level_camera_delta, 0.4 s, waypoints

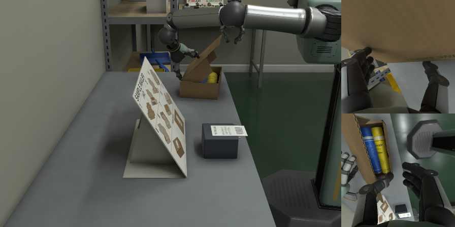R 280 369 1674, 0 100 0, 98 0 -19, 19, tips 0 -19 145, 23 18 147, 0 18 147, -23 18 146. L 76 504 1708, 41 73 54, -52 68 -52, 115, tips 0 68 145, 23 -66 146, 0 -65 147, -23 -65 147. Base. Camera 624, 0 40 91, 100 1 0

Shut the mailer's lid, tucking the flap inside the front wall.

R489510500500500500499t500500500i500500500m500500500r500500500 L501500501500500500501t500501500i500501501m500500500r500500500 B500500500
